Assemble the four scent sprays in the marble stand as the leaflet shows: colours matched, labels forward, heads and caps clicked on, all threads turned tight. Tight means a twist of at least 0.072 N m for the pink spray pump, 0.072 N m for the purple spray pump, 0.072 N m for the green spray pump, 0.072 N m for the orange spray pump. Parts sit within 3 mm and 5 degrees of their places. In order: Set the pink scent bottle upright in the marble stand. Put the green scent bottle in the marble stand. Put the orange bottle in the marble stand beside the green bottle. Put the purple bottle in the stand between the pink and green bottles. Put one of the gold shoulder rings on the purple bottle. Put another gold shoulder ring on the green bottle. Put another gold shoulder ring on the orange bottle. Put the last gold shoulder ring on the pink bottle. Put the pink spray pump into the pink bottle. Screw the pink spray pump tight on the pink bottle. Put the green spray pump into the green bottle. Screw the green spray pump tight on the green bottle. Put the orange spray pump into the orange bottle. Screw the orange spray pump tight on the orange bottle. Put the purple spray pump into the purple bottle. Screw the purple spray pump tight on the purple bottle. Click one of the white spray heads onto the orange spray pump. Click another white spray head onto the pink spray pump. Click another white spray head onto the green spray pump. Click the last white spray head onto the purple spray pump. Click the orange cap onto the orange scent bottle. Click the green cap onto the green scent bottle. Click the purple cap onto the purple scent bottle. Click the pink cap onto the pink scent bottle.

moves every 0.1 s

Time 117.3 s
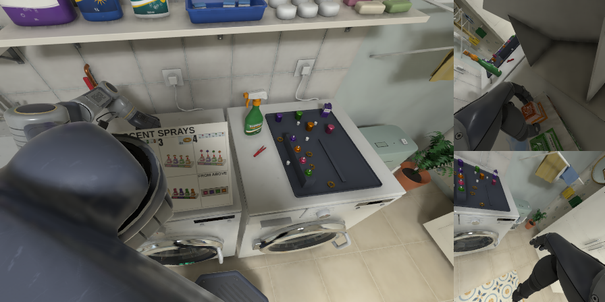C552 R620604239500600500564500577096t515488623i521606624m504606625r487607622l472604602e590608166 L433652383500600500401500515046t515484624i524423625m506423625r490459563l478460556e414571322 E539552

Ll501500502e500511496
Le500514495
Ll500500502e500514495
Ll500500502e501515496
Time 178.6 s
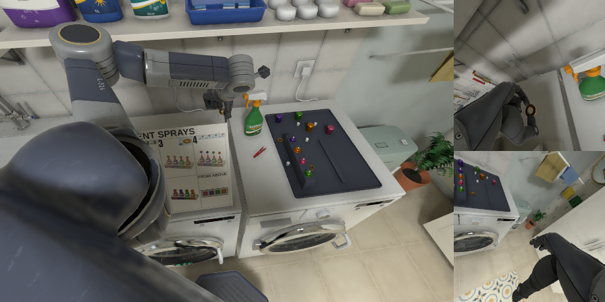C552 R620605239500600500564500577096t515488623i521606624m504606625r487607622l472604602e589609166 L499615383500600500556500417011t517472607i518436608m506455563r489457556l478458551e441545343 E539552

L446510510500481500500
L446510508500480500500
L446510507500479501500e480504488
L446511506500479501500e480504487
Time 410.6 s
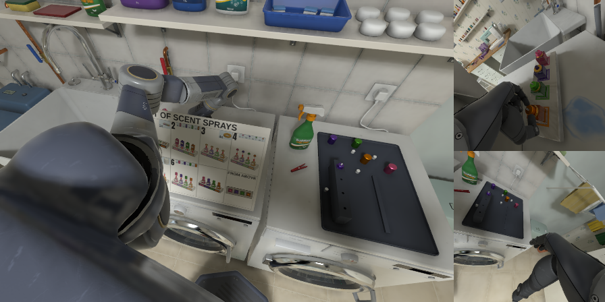C552 R620605238500600500564500577096t515488623i521606624m504606625r487607622l472604602e588609166 L477649400500600500600500503010t519470606i518437608m506455569r490458562l478460556e456567349 E539552

Lt498491498i501510497
hold
Li502507497
Lt498493497i503507497
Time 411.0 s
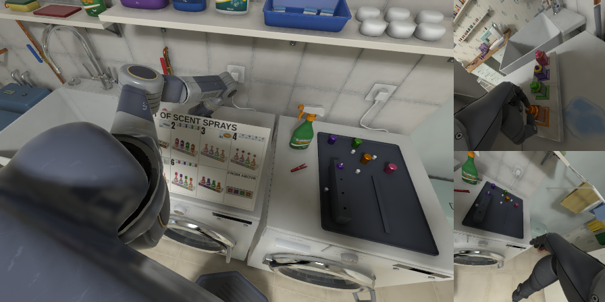C552 R620605238500600500564500577096t515488623i521606624m504606625r487607622l472604602e588609166 L477649400500600500600500503007t516469607i519439608m506455569r490458562l478460556e456567349 E539552

Lt497492497
Lt496491497i503508497
Lt497491497i503508497
Lt498490497i502509497
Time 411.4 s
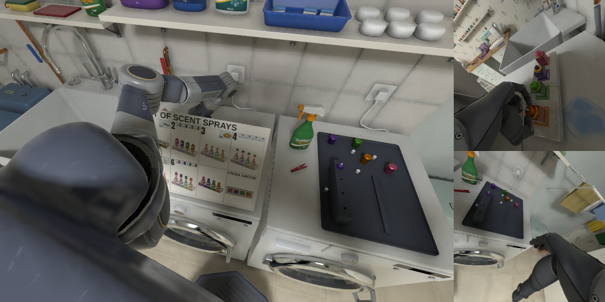C552 R620605238500600500564500577096t515488623i521606624m504606625r487607622l472604602e588609166 L477649400500600500600500503005t510467607i524441608m506455569r490458562l478460556e456567349 E539552

Li501508497
Lt497499500i503501500
Lt497501500i504498500
Lt496504500i504496500
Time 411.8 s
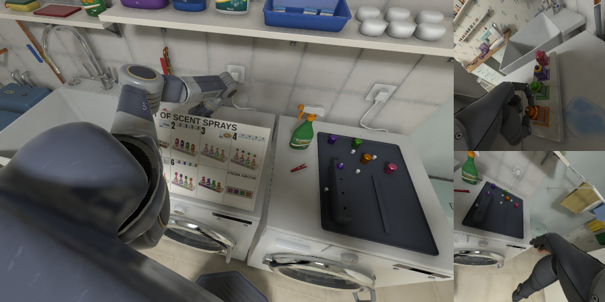C552 R620605238500600500564500577096t515488623i521606624m504606625r487607622l472604602e588609166 L477649400500600500600500503004t506467607i529441608m506455569r490458562l478460556e456567349 E539552

Lt499504500i502495500
Lt504504500i496494500
Lt511504500i490495500
L500500499t513503500i488496500
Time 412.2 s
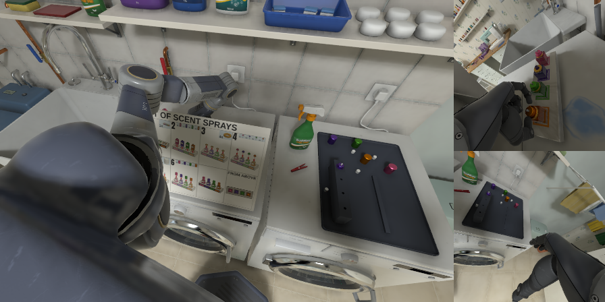C552 R620605238500600500564500577096t515488623i521606624m504606625r487607622l472604602e589609166 L477649400500600500600500503013t512472607i523434608m506455569r490458562l478460556e456567348 E539552

Lt510501500i492500500
Lt505497499i497504499
Lt501492498i500509498
Lt500490498i501510497
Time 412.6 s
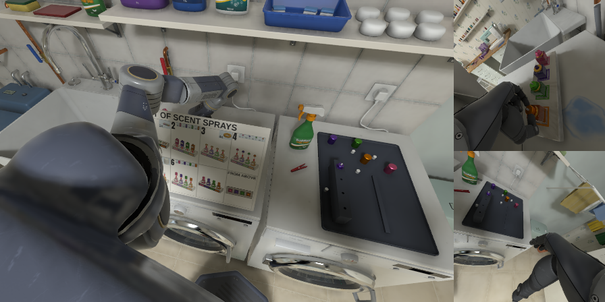C552 R620605238500600500564500577096t515488623i521606624m504606625r487607622l472604602e588609166 L477649400500600500600500503009t518470606i518437608m506455569r490458562l478460556e456567349 E539552

Lt498492498
Li502508497
Lt497493497
Lt497493497i503508497
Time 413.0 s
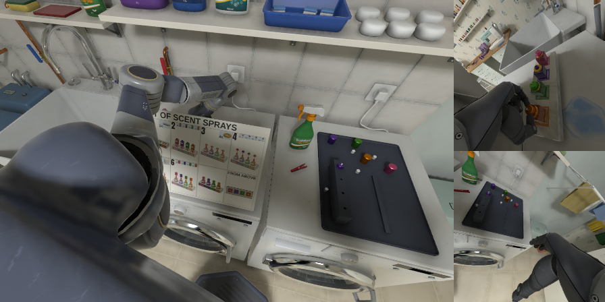C552 R620605238500600500564500577096t515488623i521606624m504606625r487607622l472604602e588609166 L477649400500600500600500503007t515468606i519439608m506455569r490458562l478460556e456567349 E539552

Lt497492497i504508497
Lt497491497
Li502509497
Lt499490498i501509497
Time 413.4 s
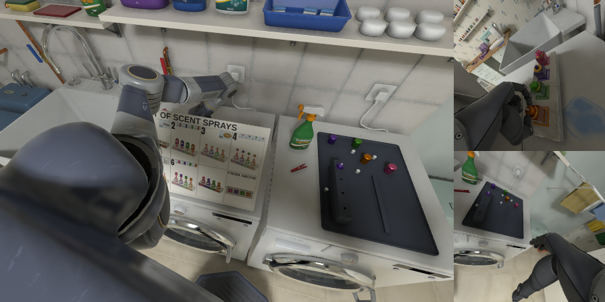C552 R620605238500600500564500577096t515488623i521606624m504606625r487607622l472604602e588609166 L477649400500600500600500503004t509467607i525441608m506455569r490458562l478460556e456567349 E539552

hold
Lt497500500i503499500
Lt496503500i503496500
Lt497504500i503495500
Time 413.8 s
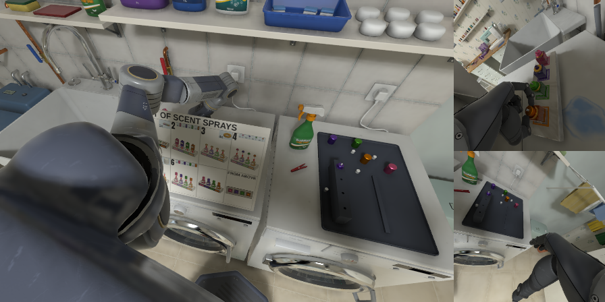C552 R620605238500600500564500577096t515488623i521606624m504606625r487607622l472604602e588609166 L477649400500600500600500503005t505467607i529440608m506455569r490458562l478460556e456567349 E539552

Lt502504500i499494500
Lt508505500i493494500
Lt512505500i488495500
Lt511503500i490498500
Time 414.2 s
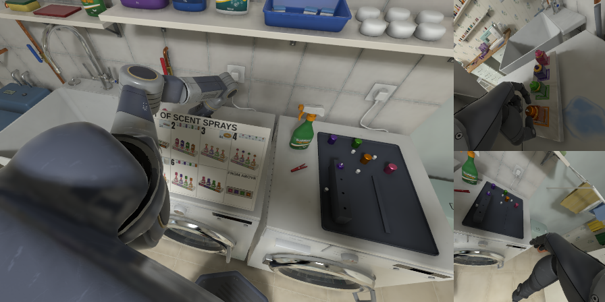C552 R620605238500600500564500577096t515488623i521606624m504606625r487607622l472604602e588609166 L477649400500600500600500503014t514473606i521433608m506455569r490458562l478460556e456567349 E539552

Lt507499500i495502500
Lt503494499i499508499
Lt501490498i501511498
Lt498491498i501509497
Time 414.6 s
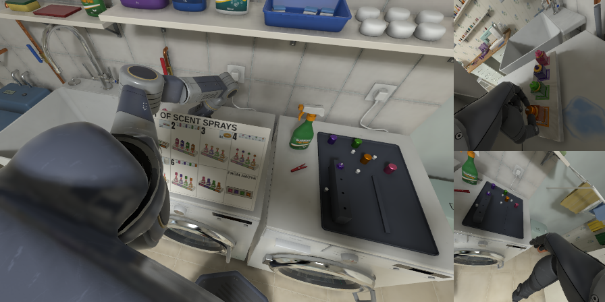C552 R620605238500600500564500577096t515488623i521606624m504606625r487607622l472604602e588609166 L477649400500600500600500503009t518470607i518438609m506455569r490458562l478460556e456567349 E539552

hold
Lt497493498i502507497
Lt497493497i503507497
L499500499t497492497i504508497
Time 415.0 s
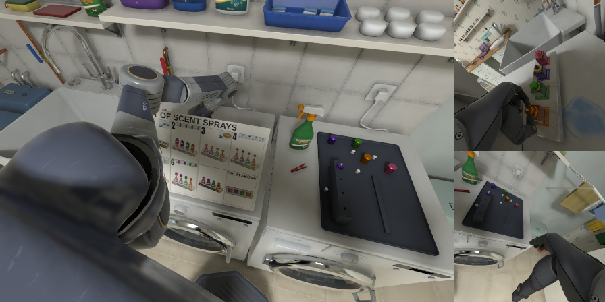C552 R620605238500600500564500577096t515488623i521606624m504606625r487607622l472604602e588609166 L477649400500600500600500503007t515468607i520439608m506455569r490458562l478460556e456567349 E539552

Lt496491497
Lt496491497i502509496
Lt496490497i501509496
Li501509497
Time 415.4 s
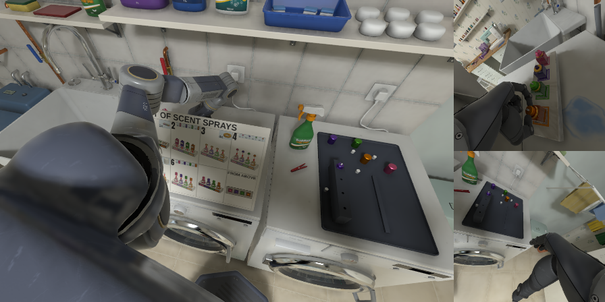C552 R620605239500600500564500577096t515488623i521606624m504606625r487607622l472604602e588609166 L477649401500600500600500503004t510467607i525441608m506455569r490458562l478460556e456567349 E539552

Lt495499500i503501500
Lt494501499i504498500
Lt494503500i503496500
Lt499503500i501495500
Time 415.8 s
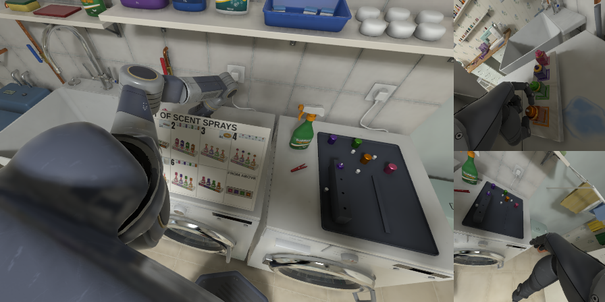C552 R620605238500600500564500577096t515488623i521606624m504606625r487607622l472604602e588609166 L477649400500600500600500503006t504468606i530439608m506455569r490458562l478460556e456567349 E539552

Lt506504500i495494500
Lt512504500i490494500
Lt513503500i489496500
Lt509500500i493500500
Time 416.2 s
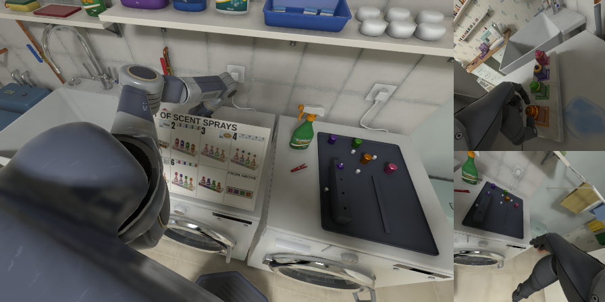C552 R620605238500600500564500577096t515488623i521606624m504606625r487607622l472604602e588609166 L477649400500600500600500503014t517473607i519433608m506455569r490458562l478460556e456567349 E539552

Lt504496499i498506499
Lt501492498i501510498
Lt500491498i501510497
Lt498493498
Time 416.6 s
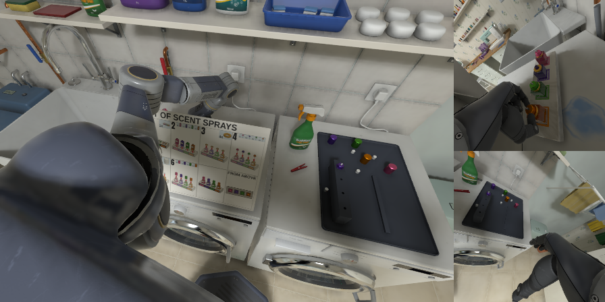C552 R620605238500600500564500577096t515488623i521606624m504606625r487607622l472604602e588609166 L477649400500600500600500503007t518469606i518439608m506455569r490458562l478460556e456567349 E539552

hold
Li502507497
Lt498493497
hold
Lt497493498i502507497
hold
